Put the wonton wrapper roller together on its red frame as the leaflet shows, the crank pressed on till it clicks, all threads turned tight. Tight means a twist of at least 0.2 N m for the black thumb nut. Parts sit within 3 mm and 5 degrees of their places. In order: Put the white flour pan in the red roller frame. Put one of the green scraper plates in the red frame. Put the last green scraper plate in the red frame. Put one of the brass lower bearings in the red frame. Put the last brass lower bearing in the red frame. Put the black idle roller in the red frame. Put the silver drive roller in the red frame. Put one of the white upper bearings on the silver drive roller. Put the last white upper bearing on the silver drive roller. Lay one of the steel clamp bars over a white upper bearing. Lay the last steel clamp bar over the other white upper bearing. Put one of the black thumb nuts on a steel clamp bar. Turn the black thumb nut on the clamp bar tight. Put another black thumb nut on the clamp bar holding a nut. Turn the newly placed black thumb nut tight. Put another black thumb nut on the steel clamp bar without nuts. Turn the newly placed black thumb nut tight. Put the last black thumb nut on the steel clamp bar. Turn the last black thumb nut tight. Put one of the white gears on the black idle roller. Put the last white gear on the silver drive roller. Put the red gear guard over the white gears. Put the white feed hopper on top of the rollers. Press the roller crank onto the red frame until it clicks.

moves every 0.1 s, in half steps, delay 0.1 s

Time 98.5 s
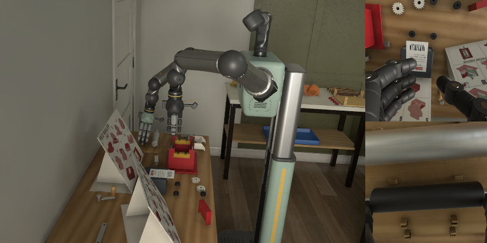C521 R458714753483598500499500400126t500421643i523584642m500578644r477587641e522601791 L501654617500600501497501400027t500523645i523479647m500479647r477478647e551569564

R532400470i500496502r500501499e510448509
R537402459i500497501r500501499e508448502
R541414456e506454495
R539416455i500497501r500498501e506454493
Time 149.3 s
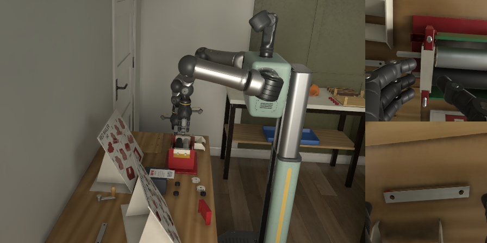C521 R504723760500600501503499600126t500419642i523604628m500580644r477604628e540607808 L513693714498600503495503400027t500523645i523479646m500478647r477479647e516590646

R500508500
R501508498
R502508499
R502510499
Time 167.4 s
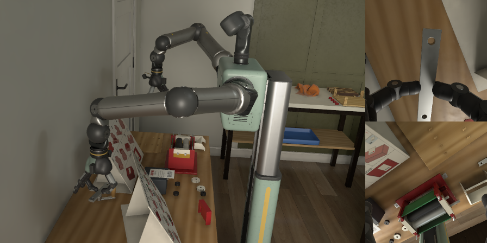C521 R475654720500600500552500585126t500418642i523604628m500580644r477602630e528568770 L439675534499600500593501464013t500517629i523417643m500486631r477416642e509587518

L504398514498520499500i500502501r500504502e499426525
L510408543498522499500i500503501r500504502e500430527
L517434570501520498500r500504502e498446529
L521466590501520498500e490456533
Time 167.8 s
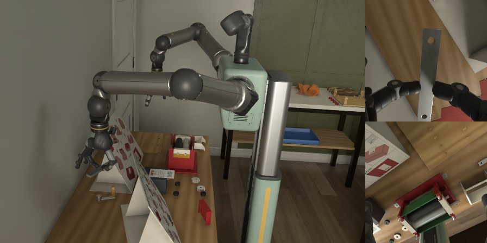C521 R475654720500600500552500585126t500418642i523604628m500580644r477602630e528568770 L440658540499600499588500452013t500517629i523420644m500486631r477420644e510572522

L524490601501520498500i500502501e484472531
L526498608500522500500e478484531
L526500606500522500500e473488534
L524498606500520500500e469488539
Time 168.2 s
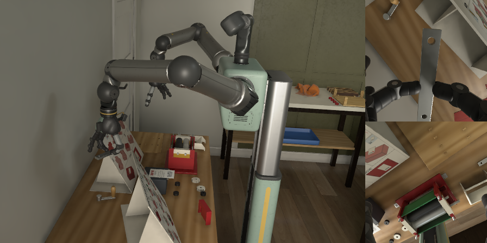C521 R475654720500600500552500585126t500418642i523604628m500580644r477602630e528568769 L445655562500600499579500438013t500517629i523422645m500486631r477422645e507567528

L524498608500520500500e468488545
L524498606501520498500e467490548
L524498606502522499500e467490553
L525498604502522501500e466492557
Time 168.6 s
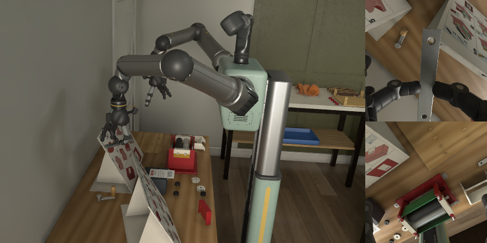C521 R475654720500600500552500585126t500418642i523604628m500580644r477602630e528568770 L449655586500600498568499427013t500517629i523422645m500486631r477422645e500565539

L524498601500520500500e466492563
L523498603500520500500e467490569
L524498606501522498500e467492574
L524498601501520498500e471494575
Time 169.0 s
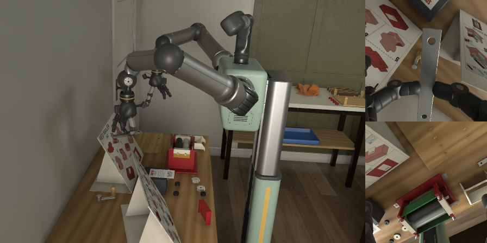C521 R475654720500600500552500585126t500418642i523604628m500580644r477602630e528568770 L454655609500600498555499417013t500517629i523422645m500486631r477422645e493562553

L524498601502520501500e476496578
L523498603502520501500e479498583
L525498604500522500500e482500588
L523498603500522500500e487500590
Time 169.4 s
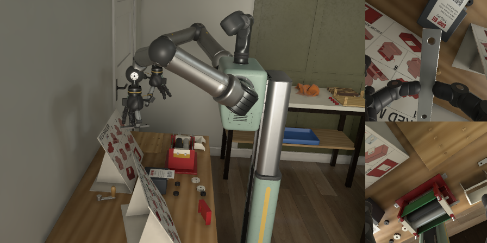C521 R475654720500600500552500585126t500418642i523604628m500580644r477602630e528568770 L459655632500600498542498409013t500517629i523422645m500486631r477422645e489561572

L523498603502520501500e493500592
L524498601502520501500
L524504599500522500500
L522518594500522500500
